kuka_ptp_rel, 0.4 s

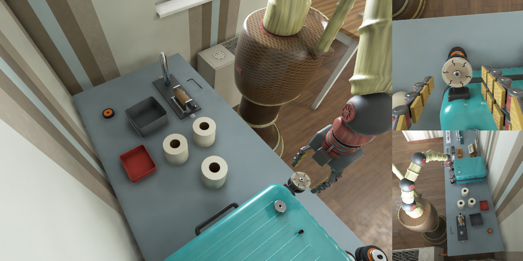R joints -68 30 24 80 0 45 55, 278 600 235, 0 0 -100, -22 98 0, 72. Torso joints 321. Base. Camera 652 736 828, -17 -54 -83, -95 32 -2

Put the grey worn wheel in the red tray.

PTP_REL {A1 -0.09, A2 0.05, A3 0.12, A4 0.06, A5 -0.02, A6 -0.25, A7 0.10}
